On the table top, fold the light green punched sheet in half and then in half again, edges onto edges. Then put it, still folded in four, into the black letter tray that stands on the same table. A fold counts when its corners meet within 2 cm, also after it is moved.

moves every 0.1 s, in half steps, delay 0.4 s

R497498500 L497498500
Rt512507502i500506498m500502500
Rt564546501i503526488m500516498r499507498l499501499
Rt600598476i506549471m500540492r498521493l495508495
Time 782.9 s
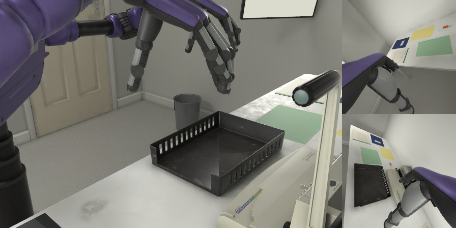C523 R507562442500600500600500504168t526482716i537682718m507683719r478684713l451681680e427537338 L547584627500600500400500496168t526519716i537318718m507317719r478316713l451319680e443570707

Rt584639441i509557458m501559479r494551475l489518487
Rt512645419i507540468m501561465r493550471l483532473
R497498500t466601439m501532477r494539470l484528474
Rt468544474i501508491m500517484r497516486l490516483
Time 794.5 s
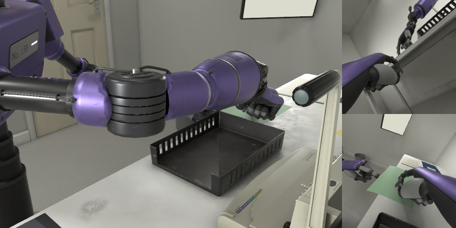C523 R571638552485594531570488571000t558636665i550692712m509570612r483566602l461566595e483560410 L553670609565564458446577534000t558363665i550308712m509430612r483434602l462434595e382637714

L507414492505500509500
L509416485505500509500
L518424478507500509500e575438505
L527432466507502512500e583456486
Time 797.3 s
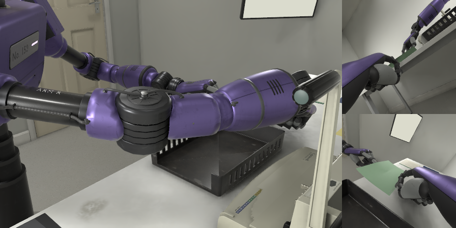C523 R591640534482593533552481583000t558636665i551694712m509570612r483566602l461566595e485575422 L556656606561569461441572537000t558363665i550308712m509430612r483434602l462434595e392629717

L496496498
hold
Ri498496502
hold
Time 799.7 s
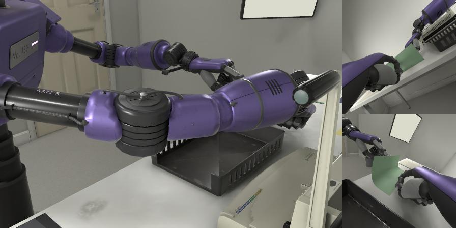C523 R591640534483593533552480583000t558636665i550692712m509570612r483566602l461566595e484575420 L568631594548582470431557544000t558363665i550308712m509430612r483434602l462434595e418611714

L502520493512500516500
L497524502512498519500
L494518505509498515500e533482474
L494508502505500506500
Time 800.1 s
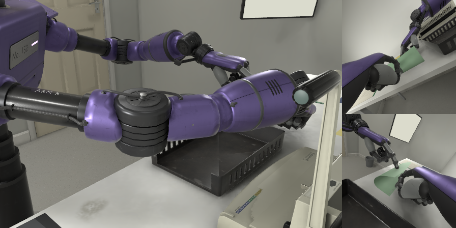C523 R591640534483593533552480583000t558636665i550692712m509570612r483566602l461566595e484575420 L575631586534591478423541550000t558363665i550307712m509430612r483434602l462434595e436604704

hold
hold
Ri499498501
hold
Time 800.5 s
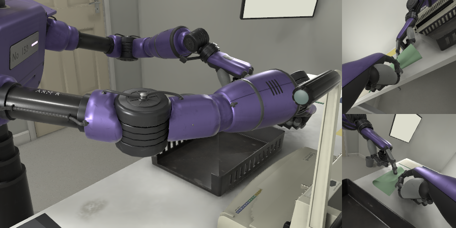C523 R591640534483593533552480583000t558636665i550692712m509570612r483566602l461566595e484575420 L574636587522596486419526552000t558363665i550307712m509430612r483434602l462434595e444598699

hold
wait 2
R504488495
R510472487i500498501 L497498500501500502500
R516460475497502502500i501500500 L496504501
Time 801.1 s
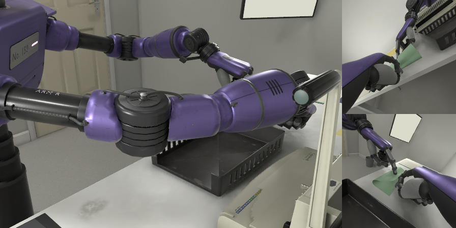C523 R591640534483593533552480583000t558636665i550692712m509570612r483566602l461566595e484575420 L574636587523596486419527552000t558363665i550307712m509430612r483434602l462434595e444598699

R518456468496506501500i501502499 L496508501502500503500
R503460478494514502500
R478466492492520503500e495470471 L499500498
R462462499492524503500
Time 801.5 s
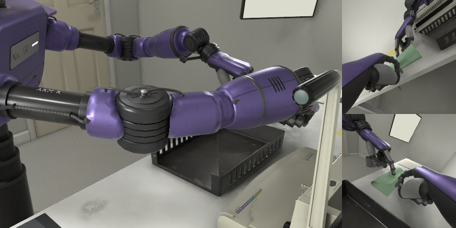C523 R593637532483593532552481583000t558636665i550690713m509570612r483566602l461566595e485574421 L574637587522597486419526552000t558363665i550307712m509430612r483434602l462434595e444598699

R453452498490526503500
R448456495488528504500
R445460497489528506500
R446462502491528507500e491432492
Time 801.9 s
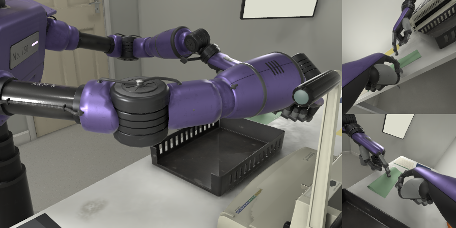C523 R593630528484594530563486577000t557636665i550692712m509570612r483566602l461566595e484566415 L574638587520597487418524552000t558363665i550307712m509430612r483434602l462434595e444598698

R452468507491528507500e496436511
R457476513489526509500e502442532
R459484522487526510500e507446548 Le509504488
R459486529487528510500e511452563
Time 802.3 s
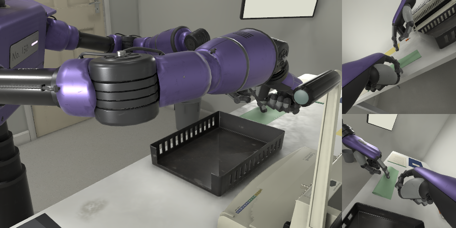C523 R582621527488596527580494560000t558636665i550692712m509570612r483566602l461566595e479549399 L574638587520597487418524553000t558363665i550307712m509430612r483434602l462434595e444597698

R457490533487528510500e511456570
R458488538486528508500
R458488543486528508500
R457492549486528508500
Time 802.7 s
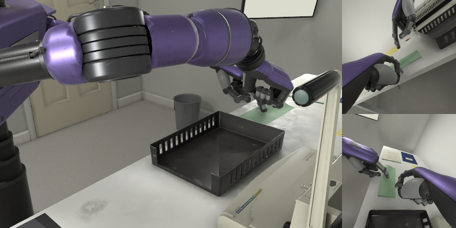C523 R573616530489597523592501539000t558636665i550692712m509570612r483566602l461566595e476530399 L574638587520597487418524553000t558363665i550307712m509430612r483434602l462434595e444597698

R456498552486528508500
R456498557486528508500e512482610
R454500561486526508500e512488620
R458502566486528508500e511500625
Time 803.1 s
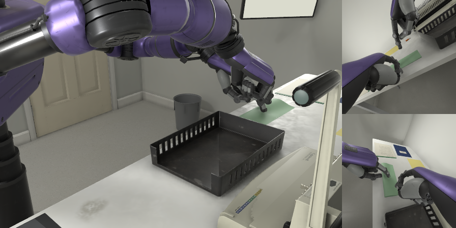C523 R564614538489597519598508516000t557636665i550692712m509570612r483566602l461566595e475516411 L574638588521597487418524552000t558363665i550307712m509430612r483434602l462434595e444597699

R459508568486528508500e511514628
R464510561488524507500e508522615
R477506538494512505500e508524572
L497496500
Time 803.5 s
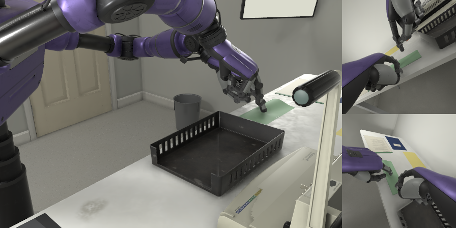C523 R555615549488598514599514491000t557636665i550692712m509570612r483566602l461566595e474507431 L574638588521597487418524552000t558363665i550307712m509430612r483434602l462434595e444597699

hold
hold
hold
hold
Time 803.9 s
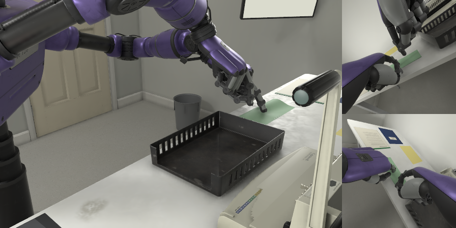C523 R549616558486599509596516475000t558636665i550692712m509570612r483566602l461566595e474506451 L574638588521597487418524552000t558363665i550307712m509430612r483434602l462434595e444597699

hold
hold
R492518506
R490534510500502500500
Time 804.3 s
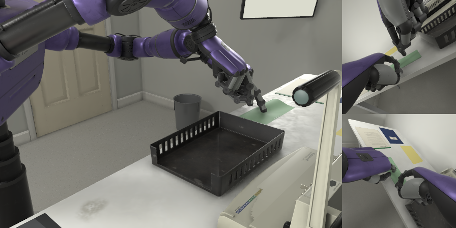C523 R549617558485598509596517476000t558636665i550692712m509570612r483566602l461566595e474506451 L574638588521597487418524552000t558363665i550307712m509430612r483434602l462434595e444597699

R492540509
R495532506 L498496501
R494526502 L498486501
R496522501e511528514 L498476507
R496520501 L502466519
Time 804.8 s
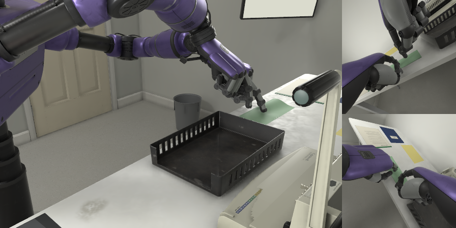C523 R548620560485598510596517476000t558636665i550692712m509570612r483566602l461566595e475508452 L574638588521597487418524552000t558363665i550307712m509430612r483434602l462434595e444597699

R497514502 L509458534
R497508500 L524464557500500500500
L538480575
L533510565
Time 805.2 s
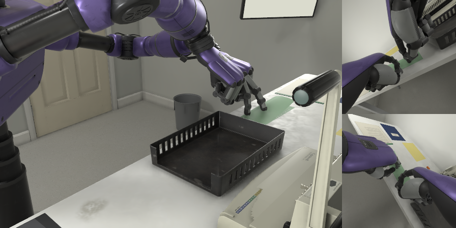C523 R548627560485598509595517476000t558636665i550692712m509570612r483566602l461566595e476511454 L574636588521597487418525552000t558363665i550307712m509430612r483434602l462434595e444596699

L522534541
L509542518
L502536506
Ri500500501 L497530500
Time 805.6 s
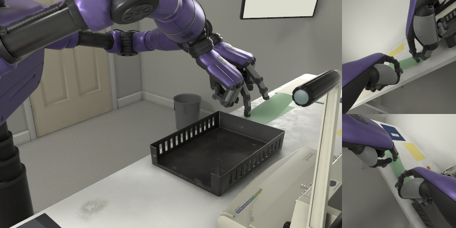C523 R548629561486599510596516476000t558636665i551692712m509570612r483566602l461566595e476511454 L579629600521597487419525553000t558363665i550307712m509430612r483434602l462434595e443592702

L497524500
L497512500
hold
Ri499500500 Li500502501
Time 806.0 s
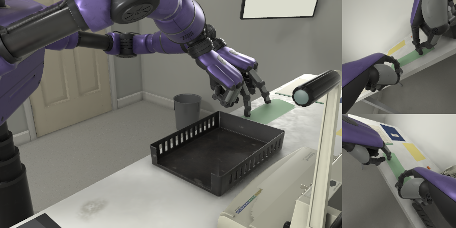C523 R548629561487599510596515476000t558636665i551692712m509570612r483566602l461566595e476511454 L582637606520597486419524553000t558363665i550307712m509430612r483434602l462434595e441595702

Ri499501499 Li500503501
L497498500
Ri500499500 L497476502i500503501
Ri500499500 L491452507i500503501
